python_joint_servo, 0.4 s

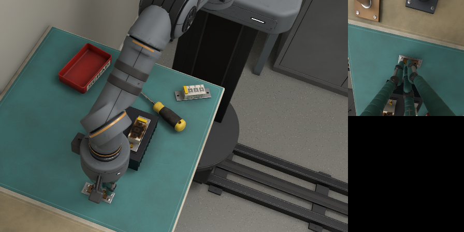R joints 8 2 62 68 -16 60 100, 679 -97 878, -1 0 -100, 82 -57 -1, 11. Torso joints 813. Base. Camera 1113 77 1915, -55 -7 -83, -33 93 14
arm.servo_j([0.134, 0.027, 1.081, 1.179, -0.281, 1.041, 1.740])
arm.gripper.move(0.011)
torso.move(0.813)
base.move(0.000, 0.000, 0.000)

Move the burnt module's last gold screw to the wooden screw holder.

arm.gripper.move(0.022)
